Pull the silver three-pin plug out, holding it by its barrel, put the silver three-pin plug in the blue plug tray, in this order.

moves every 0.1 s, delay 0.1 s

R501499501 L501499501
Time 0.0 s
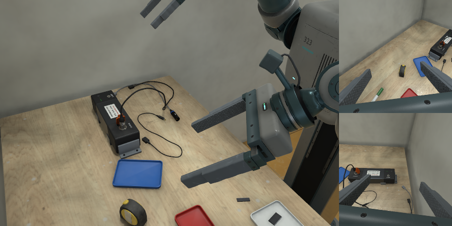C536 R484585510429565472466503594128e543502455 L514590344425564517519497598128e605604286

L497501507500502500500
L492504517500505500500
L484509531500508498500
L477513543499511496487
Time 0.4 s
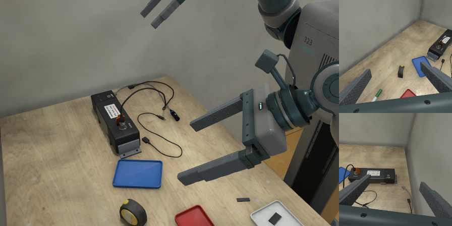C536 R484584510429565473466502594128e543502455 L512591347426564519522497597128e604604287

L471517551498514493500
L469521555497515491481
L469524556496515490500
L470525556495514490479
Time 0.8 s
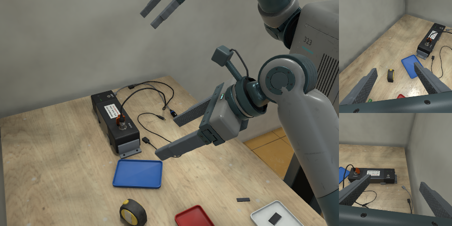C536 R483585510430565473466502594128e543502455 L502598364436571529537496593096e589605295

L470527555495514490500
L470528554494514490482
R501500501 L471530553494515491500
L472530553494515493490
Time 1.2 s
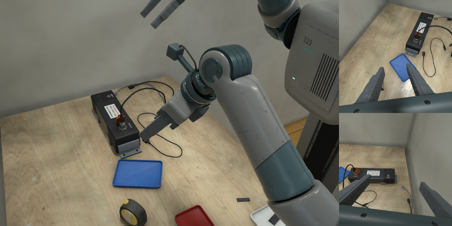C536 R484585510429565473466502594128e543502455 L491607383451580533552497585057e572604309

L472532552495515495500
L473534551497515498500
L473536551499515501500
L474537550503516504500
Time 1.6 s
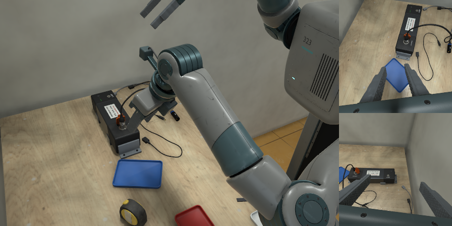C536 R483585511430565473466503594128e543502455 L482619401462585537567497574047e560604323

L476537547507516508500
L478535542511516511500e503541522
L482531535514514513500e510546517
L486527529516513513500
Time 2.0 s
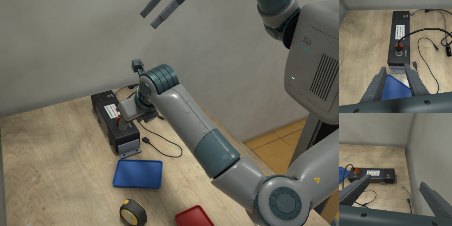C536 R483585511430565472466503594128e543502455 L473632417464579550580498560047e557613334

L489524523516511513500
L492521519516509512500
L494516515514506510500
L496512510512503508500
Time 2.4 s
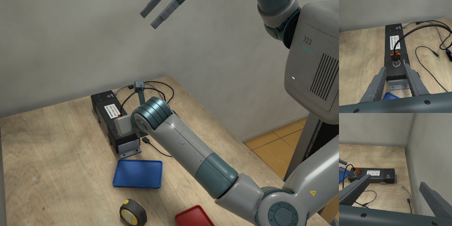C536 R483585511430565472466503594128e543502455 L469640425463563568588500548047e562628338

L498507506508501505500
hold
L501500501502500501500
L501499500
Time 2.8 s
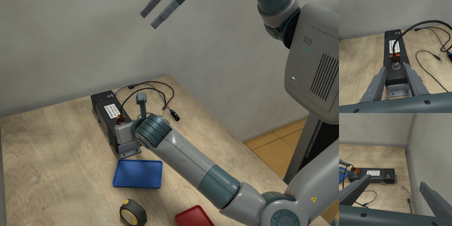C536 R483585511430565472466503594128e543502455 L468643427461554574588500547047e565635340

hold
L501499500500500500480
L500500502501500501500
L499502507503500502500
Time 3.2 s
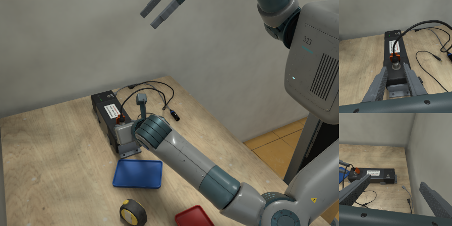C536 R483585511430565472466503594128e543502455 L468643427461554575588500547028e566635340

L496505512505500503500
L494507517507500503500
L492508518506500503500
L492507517505500503500
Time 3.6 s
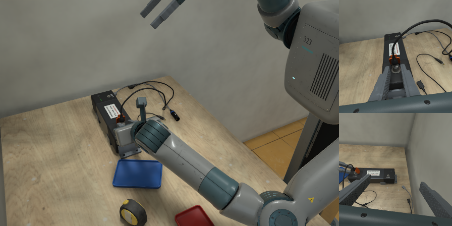C536 R483585511430565472466503594128e543502455 L467645432459548578589500546027e566638342

L493505514503500502500
L495504510
L497502507501500501500
L499501504
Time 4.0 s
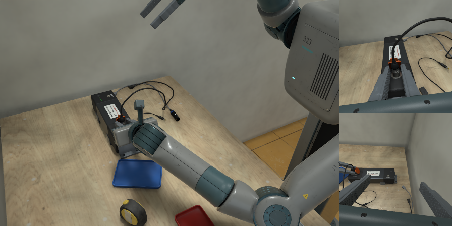C536 R483585511430565472466503594128e543502455 L464647436459544580589500546027e566641347

hold
hold
L501499500500500500473
hold
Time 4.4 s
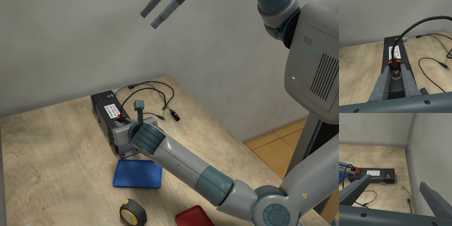C536 R483585511430565472466503594128e543502455 L464648437458544580589500546027e566641348

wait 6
L502498500
hold
hold
hold
L502496501
L502493501500499500500
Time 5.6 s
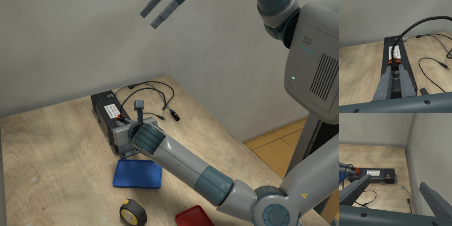C536 R483585511430565472466503594128e543502455 L464648437459544580589500546017e566641348

L502490501
L502487500
L502482500
L502477500
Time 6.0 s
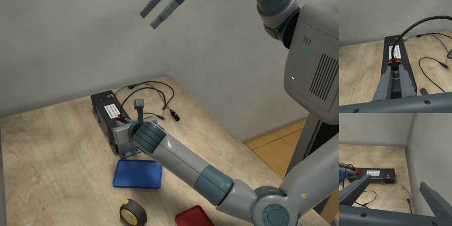C536 R483585511430566472466503594128e543502455 L464648437458545579588500547017e565641348

L502472500
L502476500
L502492500
L500496499
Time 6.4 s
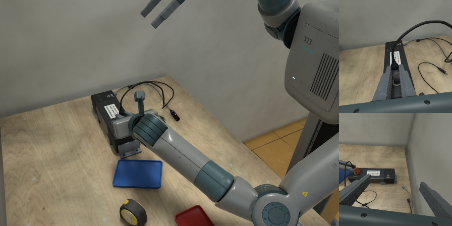C536 R484584511429565472466503594128e543502455 L464640437458544579588500547017e564638347

hold
hold
L502499500
hold
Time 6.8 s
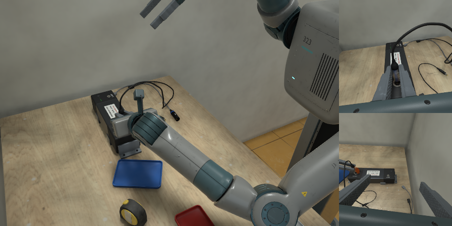C536 R483585511430565472466503594128e543502455 L464639437458544579588500547017e564637347

hold
hold
L503498495497501499500
L506497490494501498500
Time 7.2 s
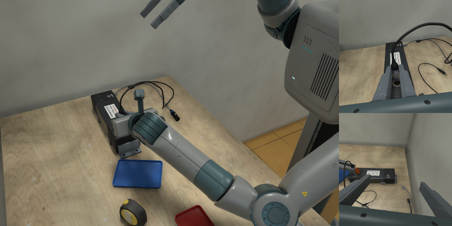C536 R483585511430565472466503594128e543502455 L464639437458544579588500547017e564638347

L509496484488502495500
L512497481484502493500
L513497478480503492500
L515499475479503491500
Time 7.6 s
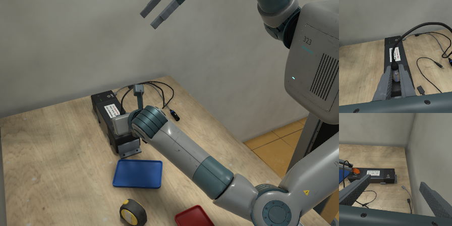C536 R483585511430565472466503594128e543502455 L466639433461555574589501545017e561632343

L515500474478503491500e484464494
L516502474478503491500
L516504474477503491500
L516506474477503491500
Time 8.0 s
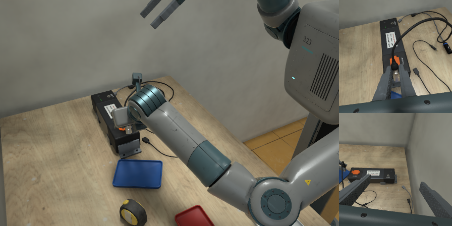C536 R483585511430565472466503594128e543502455 L471639424470575559591503542017e556620340

L516507474478502491500
L516509474478502491500
L516511475478502490500
L515513476478503490500
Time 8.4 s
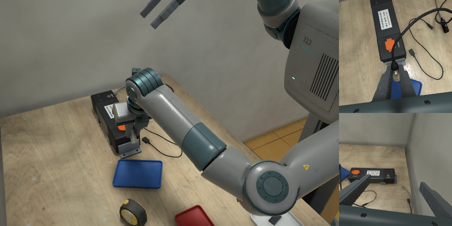C536 R483585511430565472466503594128e543502455 L476642415480590538592505538017e552609340

L514515477478503491500
L513516478477503491500
L513518480477503491500
L512519481477503491500e487478523
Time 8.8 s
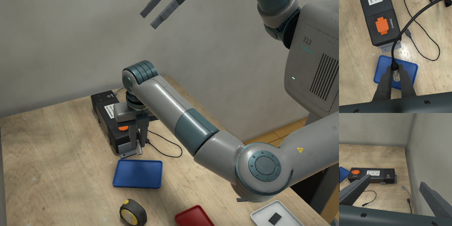C536 R483585511430565472466503594128e543502455 L480648407491599513594504534017e548602344

L511522483478503491500e487474524
L509523484478502491500e487476529
L508525487479502492500e487481534
L507525490480502492500e488490540
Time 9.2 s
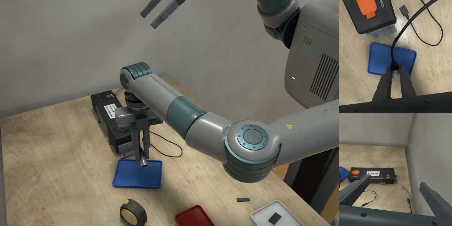C536 R483585511430565472466503594128e543502455 L484655401502599487595502530017e544594352

L505525492483502494500e492497535
L504523495488502496500
L502521497
L502516499
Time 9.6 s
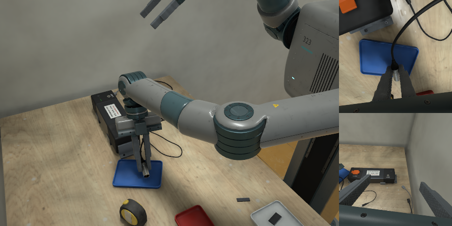C536 R483585511430565472466503594128e543502455 L485664398510594466596500528017e541592364

R502498499 L502510499500500500500
L501504500500500500500
L501500500
hold
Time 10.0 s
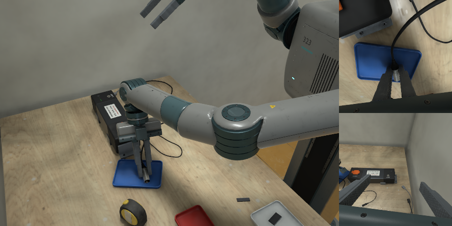C536 R483585511430565472466503594128e543502455 L485669398510593464596500527017e541594365

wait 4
L501499499
hold
hold
L502499498500500500529
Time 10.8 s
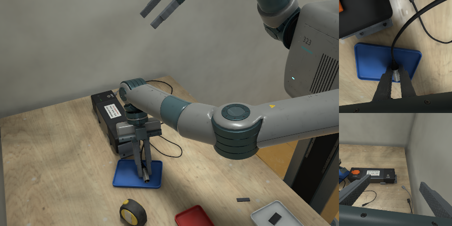C536 R483585511430565472466503594128e543502455 L485669398510593464596500527017e541594366

L501498498500500500539
L501495499
L501490501
L501480503
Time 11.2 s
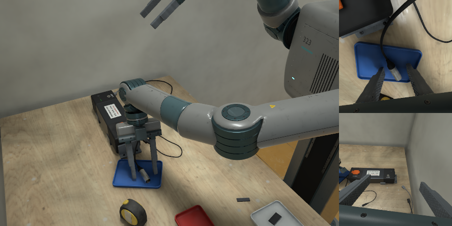C536 R483585511430565472466503594128e543502455 L485669398510593464596500527056e541594365

L500469504e496475505
L500458505e495462506
L499451506e496454507
L500451506e497457509
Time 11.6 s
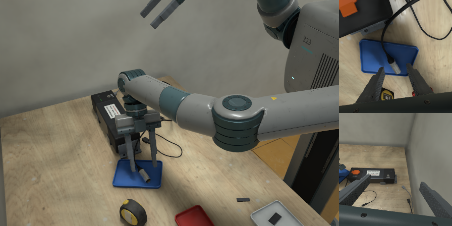C536 R483585511430565472466503594128e543502455 L485660399510593464596500527056e540587366

L500455505e499460509
L501467504e500471508
L501478502
L501488501
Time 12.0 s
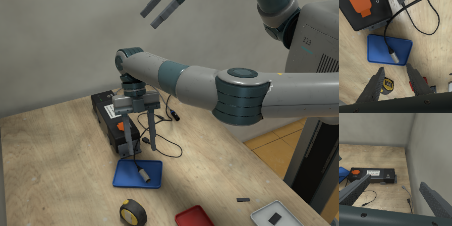C536 R483585511430565472466503594128e543502455 L484645401510593464596500527056e540572368

hold
hold
hold
hold
